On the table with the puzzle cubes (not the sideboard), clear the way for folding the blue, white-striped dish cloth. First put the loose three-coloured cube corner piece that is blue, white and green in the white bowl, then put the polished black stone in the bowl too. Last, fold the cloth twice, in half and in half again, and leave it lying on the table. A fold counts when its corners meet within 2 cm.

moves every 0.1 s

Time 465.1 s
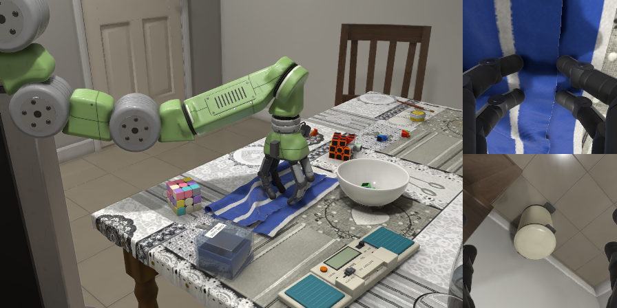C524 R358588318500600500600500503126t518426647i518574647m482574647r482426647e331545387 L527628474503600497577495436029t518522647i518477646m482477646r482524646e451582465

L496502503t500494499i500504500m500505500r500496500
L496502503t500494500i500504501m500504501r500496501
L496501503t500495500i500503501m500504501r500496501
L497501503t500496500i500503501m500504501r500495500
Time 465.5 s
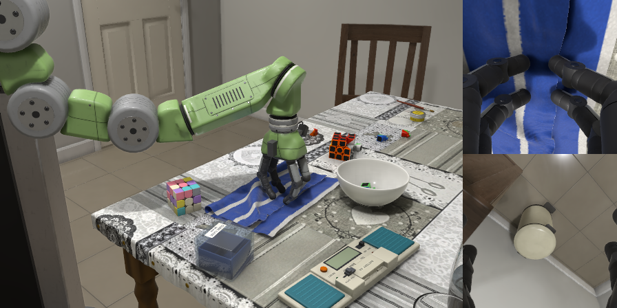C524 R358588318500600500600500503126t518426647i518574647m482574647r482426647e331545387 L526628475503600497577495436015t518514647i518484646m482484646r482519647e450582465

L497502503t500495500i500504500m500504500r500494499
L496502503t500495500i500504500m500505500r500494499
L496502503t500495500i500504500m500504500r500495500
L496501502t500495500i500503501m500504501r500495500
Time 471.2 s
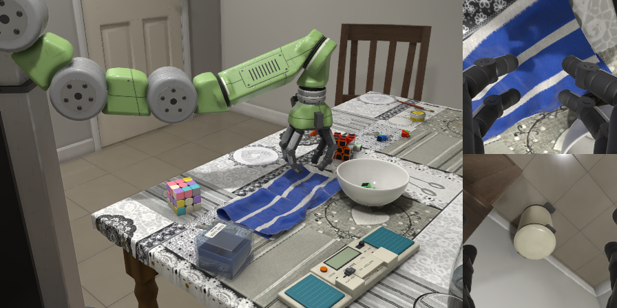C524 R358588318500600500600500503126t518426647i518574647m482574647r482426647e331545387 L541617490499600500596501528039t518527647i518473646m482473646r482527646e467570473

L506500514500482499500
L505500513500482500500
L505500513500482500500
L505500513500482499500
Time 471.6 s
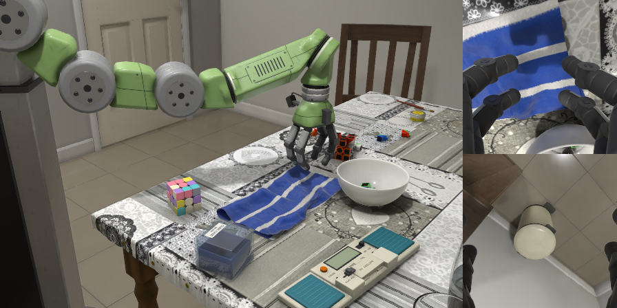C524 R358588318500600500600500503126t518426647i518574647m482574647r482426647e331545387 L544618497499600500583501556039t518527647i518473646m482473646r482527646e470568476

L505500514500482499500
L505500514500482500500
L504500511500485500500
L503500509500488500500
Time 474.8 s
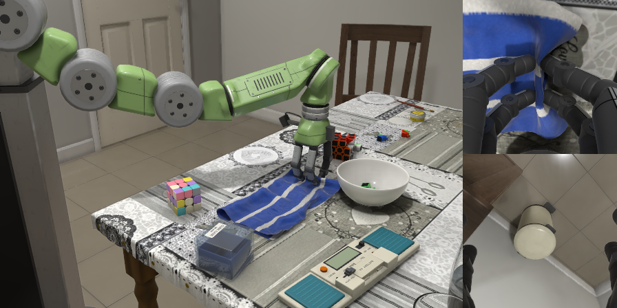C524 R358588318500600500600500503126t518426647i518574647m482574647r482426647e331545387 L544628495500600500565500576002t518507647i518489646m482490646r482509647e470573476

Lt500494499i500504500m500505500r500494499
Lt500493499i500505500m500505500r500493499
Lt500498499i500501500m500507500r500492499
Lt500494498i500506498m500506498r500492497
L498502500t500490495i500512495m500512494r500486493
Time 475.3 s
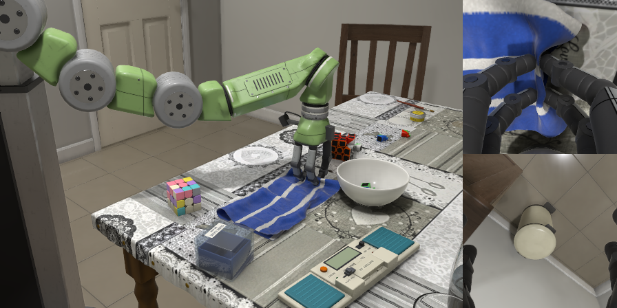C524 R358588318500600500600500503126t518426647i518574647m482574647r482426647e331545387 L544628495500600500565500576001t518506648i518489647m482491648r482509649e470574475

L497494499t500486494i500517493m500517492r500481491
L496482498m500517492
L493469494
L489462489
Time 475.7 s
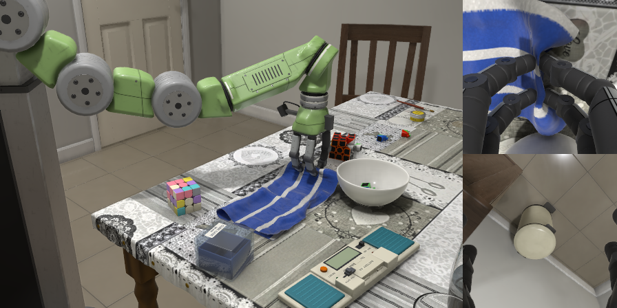C524 R359588318500600500600500503126t518426647i518574647m482574647r482426647e331545387 L542619492500600500565500576000t518505648i518489647m482491648r482508648e469573475

L484464484r500482491
L480469479
L477477474
L474485471
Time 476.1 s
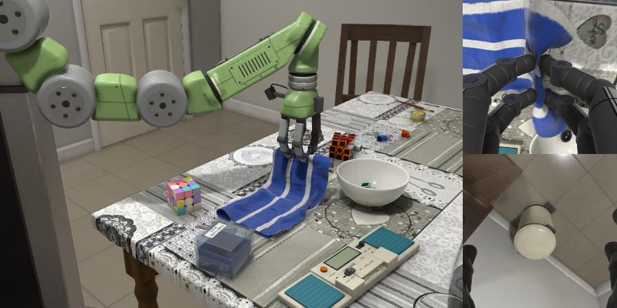C524 R358588318500600500600500503126t518426647i518574647m482574647r482426647e331545387 L534607482501600500565499576000t518505648i518489647m482491648r482508648e463571470

L472494470
L471502469498501502500
L472510470497501504500
L474517472496500505500
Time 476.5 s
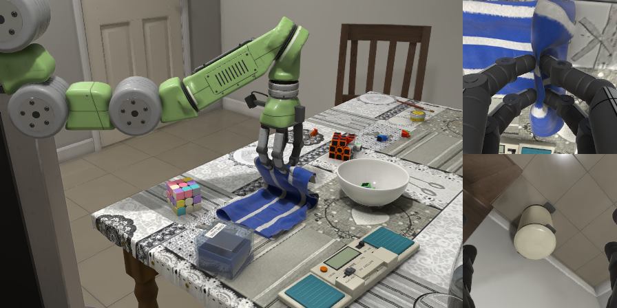C524 R358588318500600500600500503126t518426647i518574647m482574647r482426647e331545387 L522609469498600498565503576000t518505648i518489647m482491648r482508648e452573463

L477523475494500505500
L480526478494500505500
L485523484495500504500
L490518491496500503500
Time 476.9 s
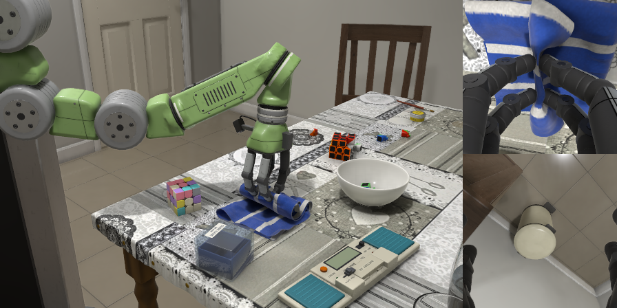C524 R358588318500600500600500503126t518426647i518574647m482574647r482426647e331545387 L515619460492599490565512575000t518505648i518489647m482491648r482508648e446578461

L495509497498500502500
L498503500
hold
hold
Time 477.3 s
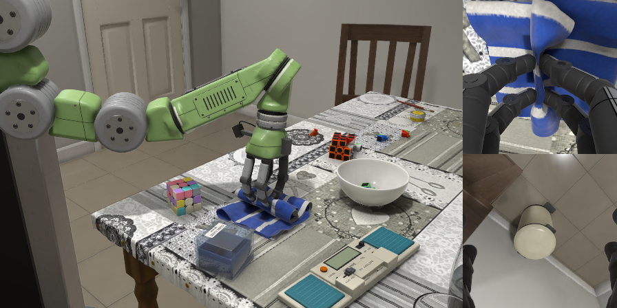C524 R358588318500600500600500503126t518426647i518574647m482574647r482426647e331545387 L514621460491599490565514575000t518505648i518489647m482491648r482508648e446580461

L496502497
L493505494499500500500
L493508494e495504498
L494508496499500501500t500488494m500517492r500483492e497503499
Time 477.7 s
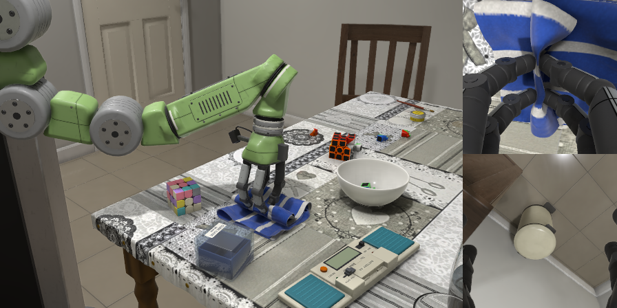C524 R358588318500600500600500503126t518426647i518574647m482574647r482426647e331545387 L512624457490599489565515575000t518505648i518489647m482491648r482508648e444581460

L496505497t500494496i500511495m500511495r500489494e499501499
L497502498t500505498i500501498m500500498r500501498
L497499498t500512499i500494499m500492499r500509499
L497499499t500512499i500491500m500490499r500510499
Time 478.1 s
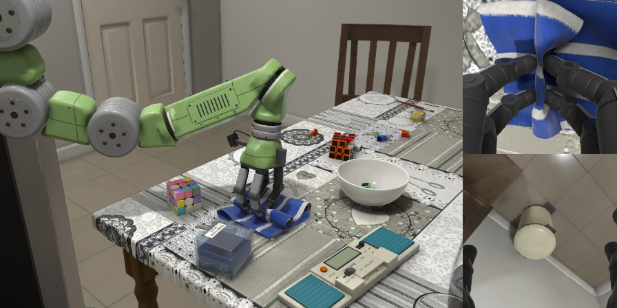C524 R358588318500600500600500503126t518426647i518574647m482574647r482426647e331545387 L511625456490599488564516575009t518513647i518488646m482488646r482512647e442582460

L497498499t500509500r500510500
L497498499t500503500i500496500m500496500r500505500
L498492499i500499500r500501500
L499484500
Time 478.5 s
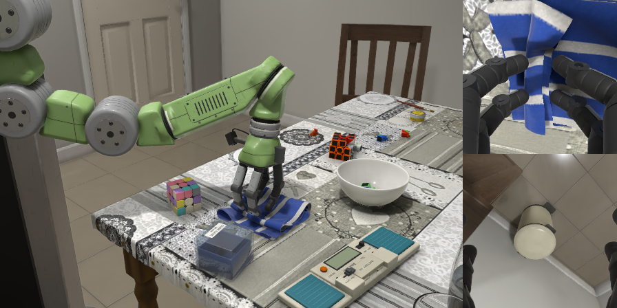C524 R358588318500600500600500503126t518426647i518574647m482574647r482426647e331545387 L510623455490599488564515575021t518518647i518482646m482482646r482518647e442581459

L503481499
L509481498
L518486496
L525493494
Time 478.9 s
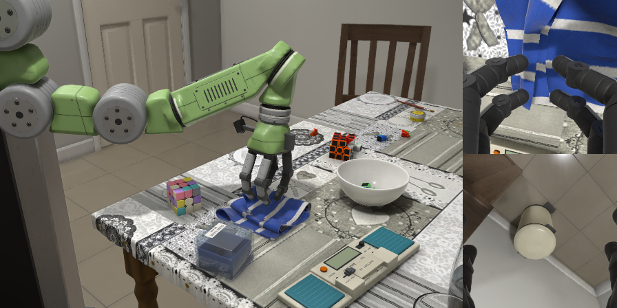C524 R358588318500600500600500503126t518426647i518574647m482574647r482426647e331545387 L514617454490599488564516575021t518518647i518482646m482482646r482518647e447575459

L524496494
L517497496
L508498499
hold
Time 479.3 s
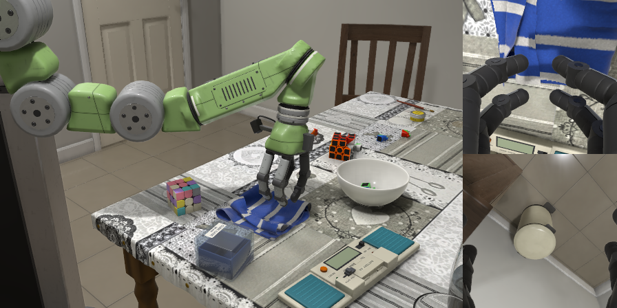C524 R359588318500600500600500503126t518426647i518574647m482574647r482426647e331545387 L523616452489599488564516575021t518518647i518482646m482482646r482518647e454573458

hold
hold
hold
hold
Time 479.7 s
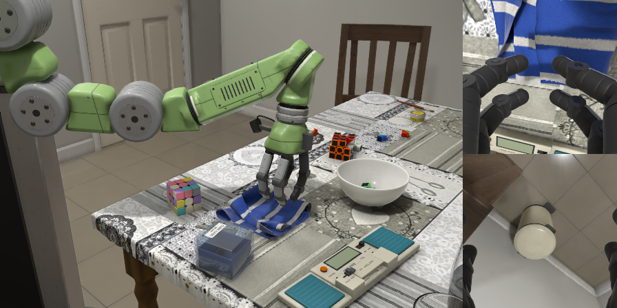C524 R358588318500600500600500503126t518426647i518574647m482574647r482426647e331545387 L522616452490599488564516575021t518518647i518482646m482482646r482518647e454574458

hold
hold
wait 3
L498505499496500504500
L496511498492500507500e508497505
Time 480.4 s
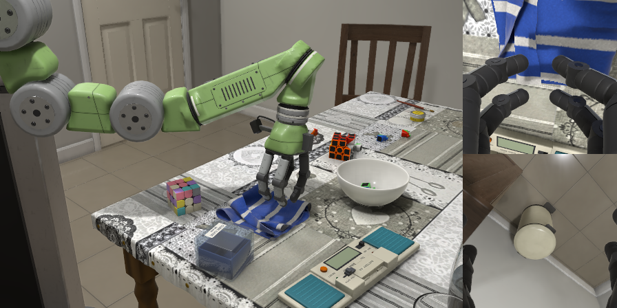C524 R358588318500600500600500503126t518426647i518574647m482574647r482426647e331545387 L522617452487598486564519575021t518518647i518482646m482482646r482518647e455573459

L496514498493500506500e506499504
L496515498496500503500e502502502
Re501501499 L495514497498500501500e497503500
Re501502499 L494512496e495504498
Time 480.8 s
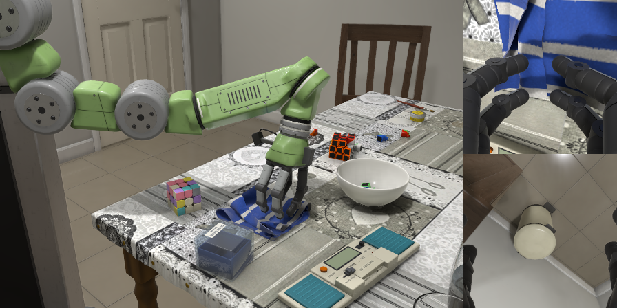C524 R359588318500600500600500503126t518426647i518574647m482574647r482426647e331545387 L521623450481596479563528573021t518518647i518482646m482482646r482518647e456573460

L493507494
L491502492
L490498491
L490498491
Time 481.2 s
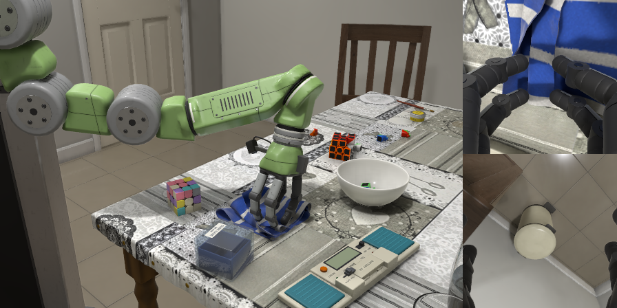C524 R358588318500600500600500503126t518426647i518574647m482574647r482426647e331545387 L518625447481596479563528573021t518518647i518482646m482482646r482518647e452575458

L491497491
L491496491
L491494491499500500500
L491494491
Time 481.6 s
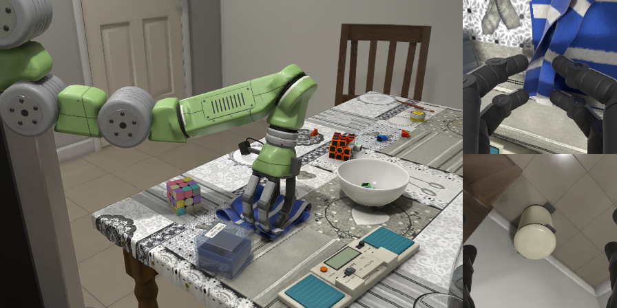C524 R358588318500600500600500503126t518426647i518574647m482574647r482426647e331545387 L514624442482596479563528573021t518518647i518482646m482482646r482518647e449576457

L490497490499500501500
L490502491
L493506493
L495508496499500500500
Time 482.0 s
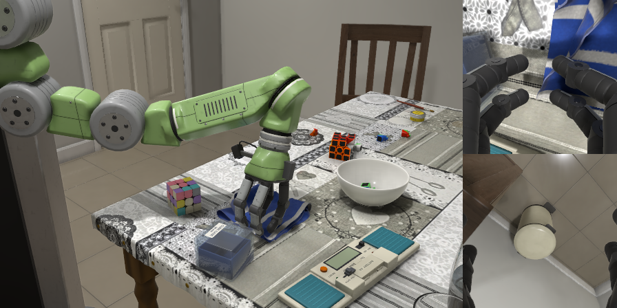C524 R358588318500600500600500503126t518426647i518574647m482574647r482426647e331545387 L510625438481596478562529573021t518518647i518482646m482482646r482518647e446577456

hold
L499499501
L499489501
L499479504
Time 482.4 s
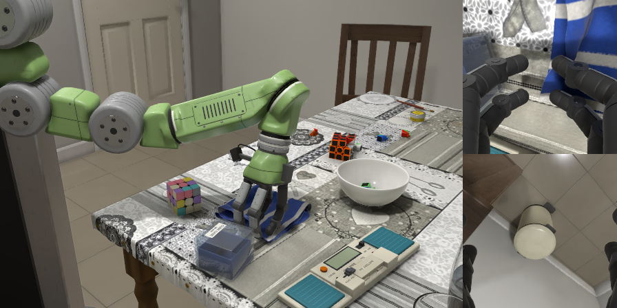C524 R358588318500600500600500503126t518426647i518574647m482574647r482426647e331545387 L510625438481596478562530572020t518518646i518482646m482482646r482518647e446577456

L496474516
L493475527
L492482528
L493490523
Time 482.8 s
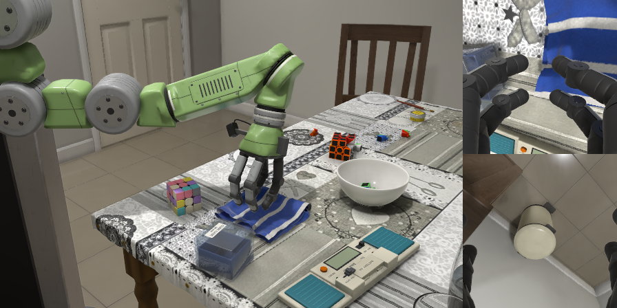C524 R358588318500600500600500503126t518426647i518574647m482574647r482426647e331545387 L508615446481596477562529572020t518518647i518482646m482482646r482518647e444569459

L496496513
hold
hold
hold
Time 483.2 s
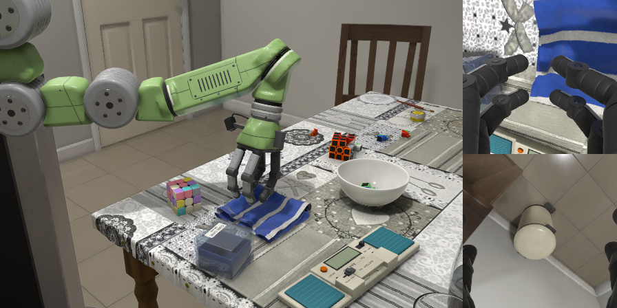C524 R358588318500600500600500503126t518426647i518574647m482574647r482426647e331545387 L507614450481596478562529572020t518518647i518482646m482482646r482518647e443567460

L500504493t500497500i500502500m500502500r500497500
L502509483t500498499i500503499r500497499e503506493
L503514475t500494498i500508497m500508497r500492497e503506491
Re501499499 L504517472t500500501i500500501m500500501r500500501e504508490
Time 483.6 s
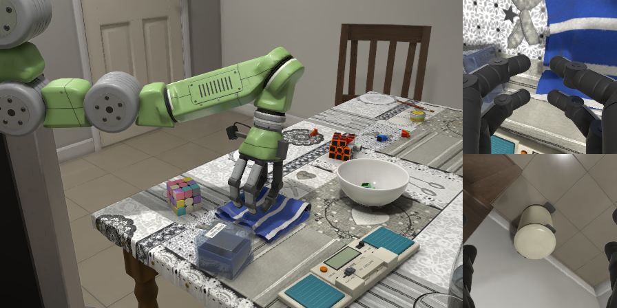C524 R358588318500600500600500503126t518426647i518574647m482574647r482426647e331545387 L508618443480596478562530572015t518515646i518485646m482484646r482515646e444569457

Re501498499 L503516478t500498499i500503499m500503499r500497499e503508492
L502513486t500501501i500498502m500499502r500502502
L500511494t500498499i500503499m500503499r500497499
L499509499t500495499i500507498m500507498r500493498
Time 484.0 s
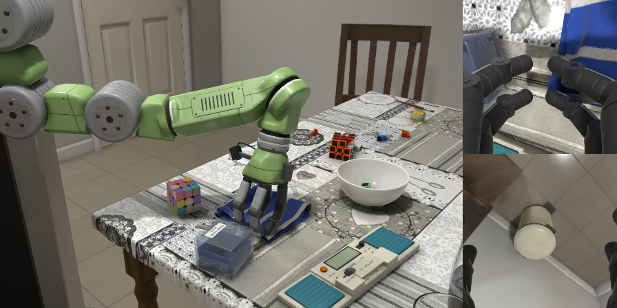C524 R358588318500600500600500503126t518426647i518574647m482574647r482426647e331545387 L509624436481596478562529572013t518514646i518486646m482486646r482514646e445573455

L498506501t500500501i500500501m500499500r500501500
Lt500502501i500498501m500498501r500503501
L500499502
L502498504m500498501
